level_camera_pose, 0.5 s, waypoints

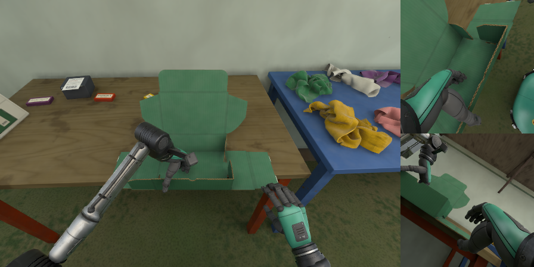R 201 527 250, -25 47 85, -13 -88 45, 55, tips 15 12 124, 21 82 125, 4 82 125, -12 83 122, -27 84 109. L -77 520 316, -15 95 -28, -48 -32 -81, 96, tips 15 9 123, 21 -105 124, 4 -106 126, -13 -107 122, -28 -104 102. Base. Head -2 40. Camera 1337, 0 71 71, 100 0 0
R550632312475547585487412545055t500500500i500500500m500500500r500500500l500500500 L481630329485595472452468419096t500500500i500500500m500500500r500500500l500500500 B500500500 E500500

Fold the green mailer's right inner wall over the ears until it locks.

R548653318474527593493404526055 L480633328483592465453461421096t498497500m500490499
